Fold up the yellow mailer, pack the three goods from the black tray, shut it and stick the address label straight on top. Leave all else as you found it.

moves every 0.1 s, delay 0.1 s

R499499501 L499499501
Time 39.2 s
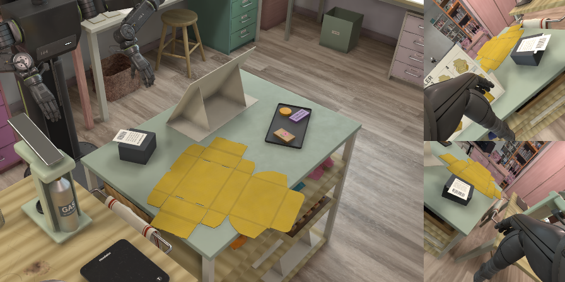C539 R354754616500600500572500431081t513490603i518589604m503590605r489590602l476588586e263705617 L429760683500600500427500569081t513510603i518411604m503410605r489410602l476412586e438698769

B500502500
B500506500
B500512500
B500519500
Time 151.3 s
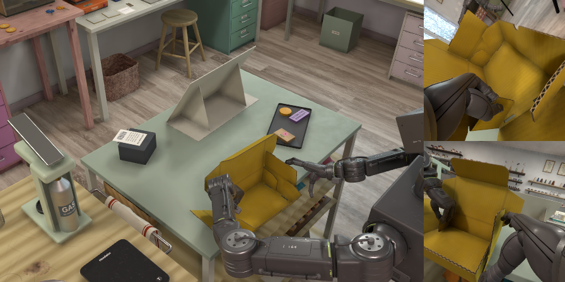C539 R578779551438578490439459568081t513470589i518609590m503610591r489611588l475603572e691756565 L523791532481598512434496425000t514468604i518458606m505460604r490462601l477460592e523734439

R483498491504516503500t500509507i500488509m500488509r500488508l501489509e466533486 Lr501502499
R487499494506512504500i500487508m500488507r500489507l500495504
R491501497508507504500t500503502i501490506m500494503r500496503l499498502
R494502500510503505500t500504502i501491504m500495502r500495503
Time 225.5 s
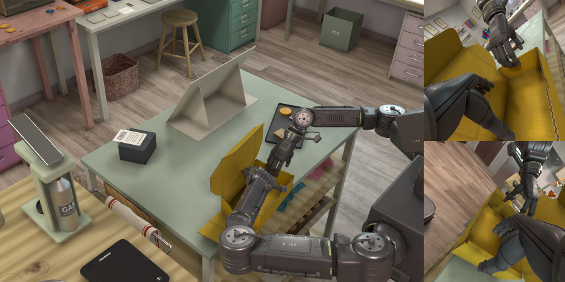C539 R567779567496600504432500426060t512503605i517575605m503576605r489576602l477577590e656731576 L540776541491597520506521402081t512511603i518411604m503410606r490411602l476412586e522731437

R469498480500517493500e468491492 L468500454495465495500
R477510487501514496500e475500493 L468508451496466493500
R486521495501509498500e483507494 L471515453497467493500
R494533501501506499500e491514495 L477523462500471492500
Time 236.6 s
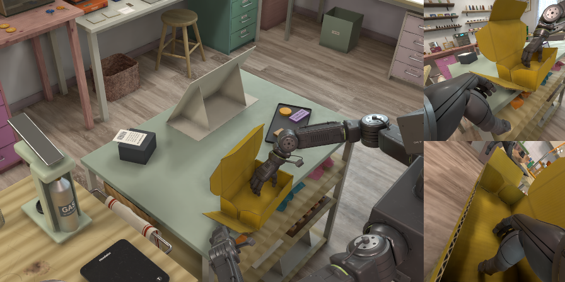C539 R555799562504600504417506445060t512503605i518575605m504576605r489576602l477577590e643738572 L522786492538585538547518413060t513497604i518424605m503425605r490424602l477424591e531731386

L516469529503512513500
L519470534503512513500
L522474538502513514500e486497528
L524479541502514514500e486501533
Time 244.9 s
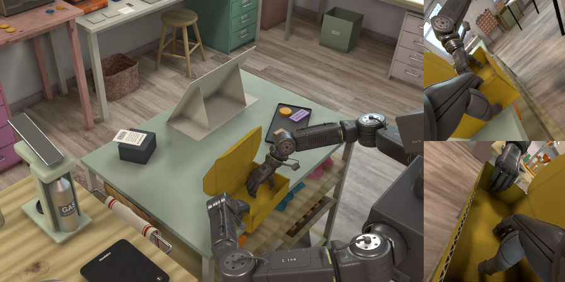C539 R551799558506600504412507452061t512503605i517575605m503578606r489576602l477577590e640737571 L529797519502600510438509422004t514467603i518451606m504450605r490449601l478450592e523740427

R492505488500505498500 L483500495501505500500
R495505492500504498500m501503501 L489500496501503501500
R498505495 L494499498500502501500
Rm501503501
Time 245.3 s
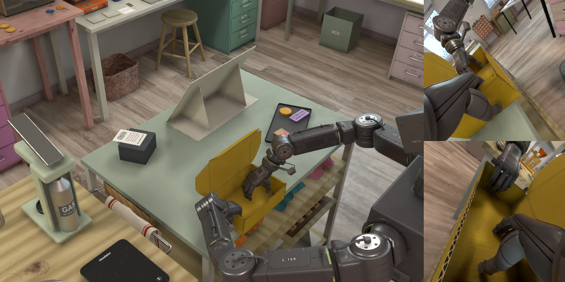C539 R548799555506600503409507459060t512503605i517575605m503577606r489576602l477577590e637737570 L523797518503599510433509426003t513467603i518451606m504450605r489449601l478449592e523740428

L499499500500500500500
hold
Lt500476488m500509495
Rm500503501
hold
Rm500502501 B504494500
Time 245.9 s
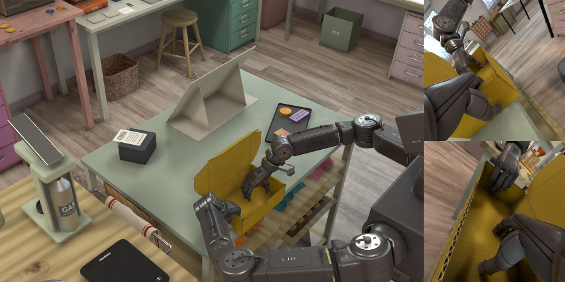C539 R547799554506600503409507460060t512503605i517575605m503576605r489576602l477577590e637737569 L523797517502600510432509427003t513467603i518451606m504450605r489449601l477449592e523740428

B511483500
B519470500
B526460500
B531453499
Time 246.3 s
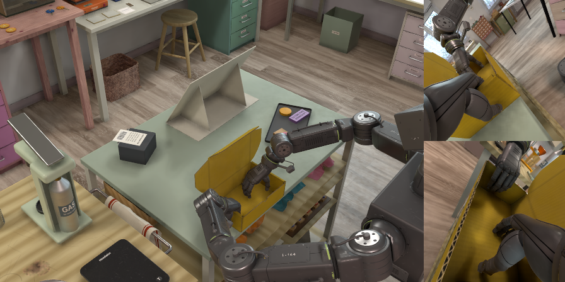C539 R548799560507600504409508459060t512503605i517575605m503577605r489576602l477577590e638737577 L523797524502599510433509427003t513467603i518451606m504450605r489449601l477449592e525740436

B533449499
B534448500
Rm501501501 B532451500
B528457500
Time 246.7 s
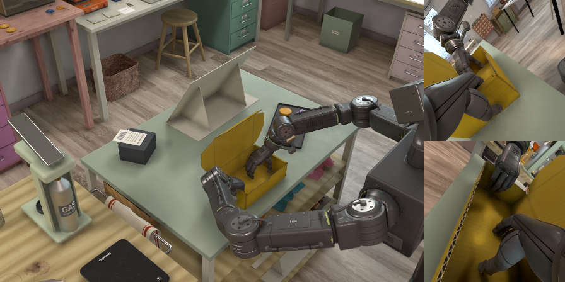C539 R552799586506600503409507460060t512503605i517575605m503576605r489576602l477577590e642737601 L528797550502600510432509427003t513467603i518451606m504450605r489449601l477449592e528740461

B522466499
B515476499
B507489500
Rm500502502
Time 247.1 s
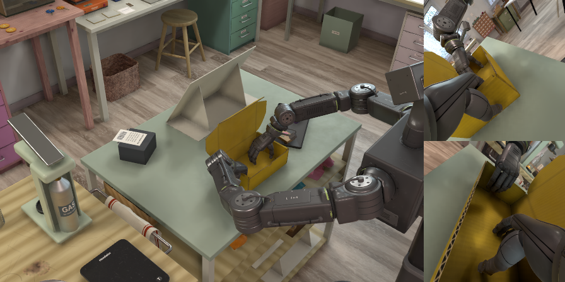C539 R556799605506600503409507460060t512503605i517575605m504576605r489576602l477577590e645737619 L531797568502600509432508427004t513467603i518451606m504450605r489449601l477449592e531740478

hold
hold
hold
Rm500502501
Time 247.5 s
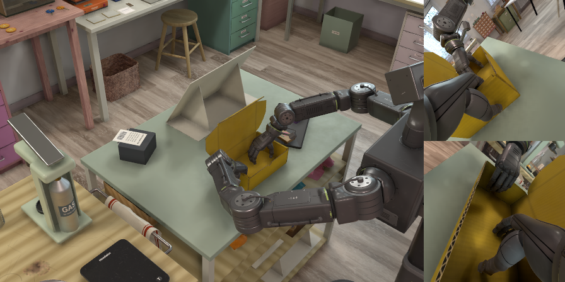C539 R555799604506600504409507460060t512503605i517575605m503576605r489576602l477577590e645737620 L531797567502599510432509427003t513467603i518451606m504450605r489449601l477449592e531740479

hold
hold
R501500500500500500500i500497501m500500501r500498500l500496501 L501501500500499501500
R501499500t500505499i500491500m500493500r500492500l500489501 L502503500501499502500t499481491i499517492m500508495r501501500l500503499
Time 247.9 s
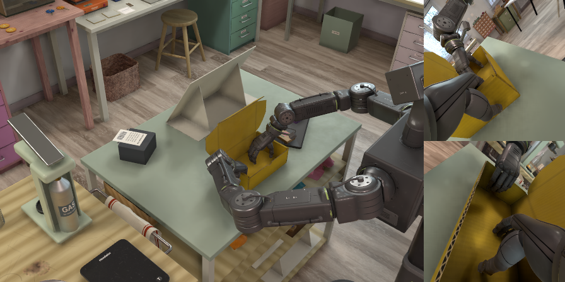C539 R555799604506600503409507460060t512503605i517575605m503576605r489576602l477577590e645737620 L531797568502600510432509427003t513467603i518451606m504450605r489449601l477449592e531740479

R501494500t500510500i500487500m500488500r500488500l500484501 L503505500501498503500t498485494i499515494m500507496
R501488500t500510500m500488500r500488500l500487500 L504507499502498503500t498488495i497514494
R501479499501499501500t500511500i500489500m500488500r500488500l500495500 L504508498502498503500t497488496i495512495m500505497
R501474499501497503500t500510500i500495500r500495500l500495500 L504509498502498503500t498489496i498511495r500500501l501502499
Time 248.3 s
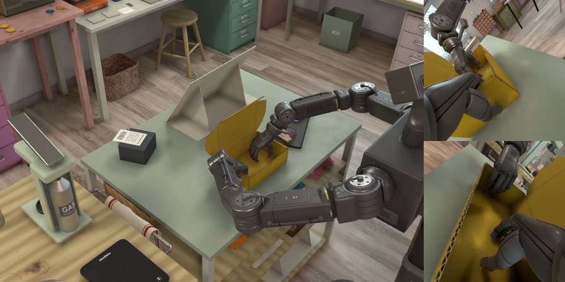C539 R555797604506600503409507460039t512512605i517563605m503564605r489564602l477561591e646736620 L531797568499599511433508426004t512468603i518452605m504451604r490449602l477450592e531739478

R501475500503492507500t500510500i500495500m500495500r500495500 L503509499t500490497i500510496m500504498
R501478500505488511500t500504500i500497500m500496500r500497500 Li500509497r499501500
R501482500506484515500i500499500m500499500r500497500 Li499508497m500503499r499502499l502501500
R501484500507483517500t500504499i500497500m500497500 Lt502490497
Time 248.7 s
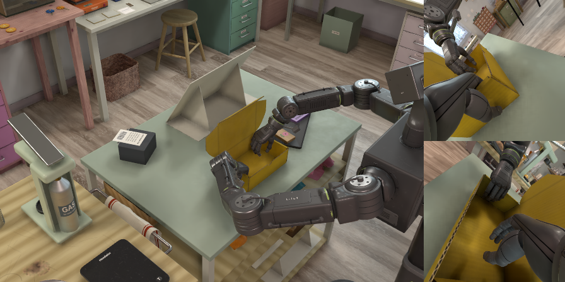C539 R555789605498600507412502452023t512521605i517557605m503557606r489557602l477558592e648734622 L531798568497599513434508425005t511470604i518453605m504452603r490450602l477450591e531740477

R501486499506483517500t500502500i500499500 Li499507497
R498486497505485516500t500505499i500498499m500498499
R492487492500490514500t500500501i501500500 Lt503490497i500507498l500501500
R485487487496494511500t500499500e496506497 Lm500502499
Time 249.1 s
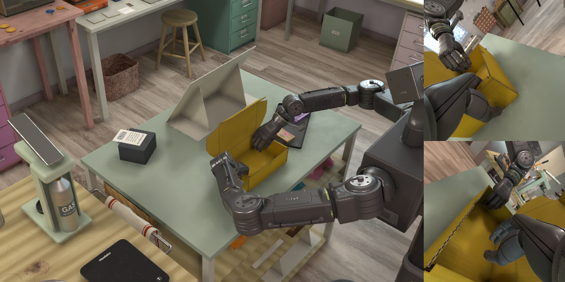C539 R554785604479597512423490437018t513524604i517555605m503555605r489556602l477558592e653735623 L532798568497599513434508425005t511470604i517453605m503452603r489450602l478450592e531740477

R481488484492498509500m500501500e490506495
R481489484492499507500m500501501
R487493488494500505500i499500500
R493496493
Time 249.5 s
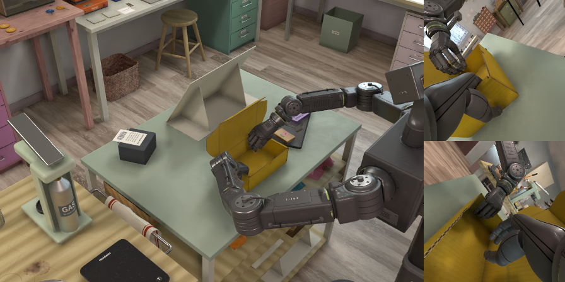C539 R549781600469595504426479436020t512523604i518556605m503556605r489556602l477558592e652737622 L532798568497599513434508425005t511470604i517453605m503451603r489450602l477450592e531740477

Lt504489497l500502499
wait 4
Lt504489497l500501500
R501500500
hold
hold
R489500492495500501500t500505500i500495500m500494500r500495500l500495500
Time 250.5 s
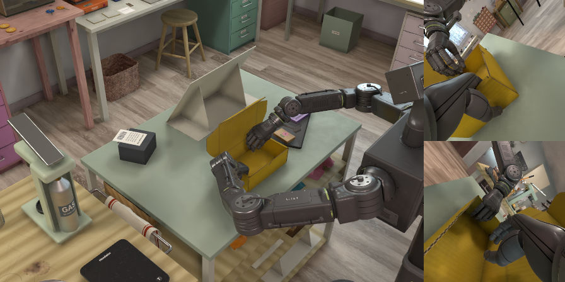C539 R547781598467594502427476436021t512523604i517556605m503556606r489556602l477558592e651738622 L532798568497599513434508425005t511470604i517453605m503452603r489450602l477450592e531740477

R478500484490499503500
R466500476486499504500i500495500m500494500r500495500 Lt505488496m500501500l499501500
R460500472483499505500t500504500i500496500r500496500l500497500
R461500471484499504500t501507498i500496499m500498499
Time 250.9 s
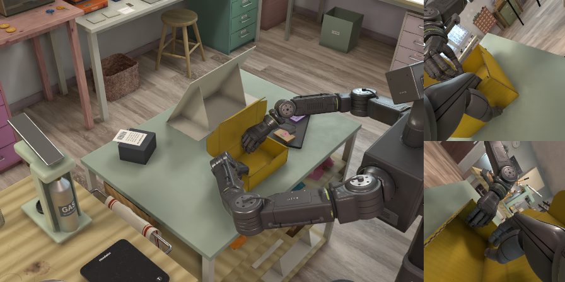C539 R540781594465593493428468438010t513527604i517551605m503550606r489551602l477553592e646741619 L532798568497599513434507425005t512470604i517453605m503451603r489450602l476450592e531740477

R465500473486499502500t500501500i500498500m500499500
R470499475489499500500t500503499i500498499m500498499
R475499477492499498500t501508497i500495498m500497499 Lt505489497i500507497l500502500
R479499480494499498500t500499500i501500500m500499500
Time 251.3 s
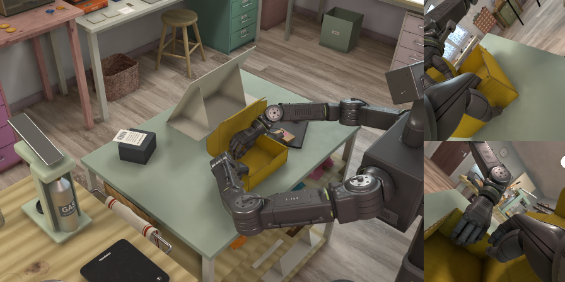C539 R529781585463591479429458443004t513531604i517547605m503548605r489549602l477551592e635747610 L532798568497599513434507425005t512470604i517453605m503451604r489450602l476450592e531740477

R484499483495500498500t500504499i500498500m500499500e479497484
R490499489497500498500t500506498i500496499m500498499
Rt499497502i500502501m500502501
Rm500502501 Lt505488496l500503499
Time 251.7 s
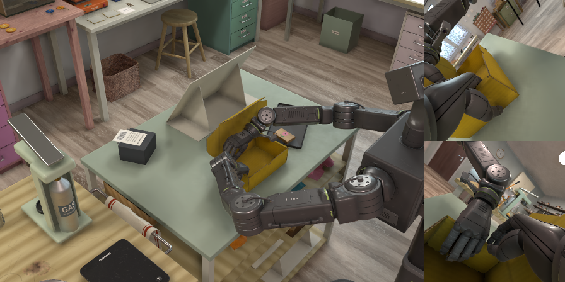C539 R524781580466590474429457445000t513536602i518545604m503546604r489549602l477551592e628746605 L532798568497599513434508425005t512470604i517453605m503451604r489450602l476450592e531740477

hold
Rm500501500
hold
hold
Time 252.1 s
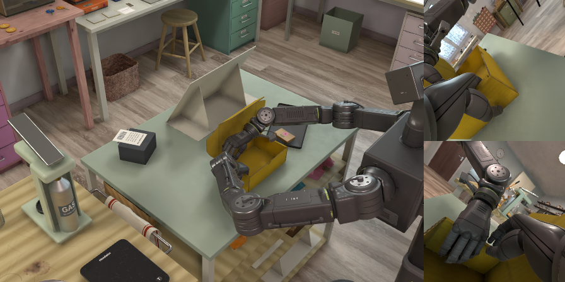C539 R524780580466590474428457445006t512530605i518548605m503549605r489549602l477551592e627746605 L532798568497599513434508425005t513470604i517453605m503451604r489451602l477451592e531740477

hold
hold
R501499501
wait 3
R499502499500500501500
R498505499
R498507499
R500507499
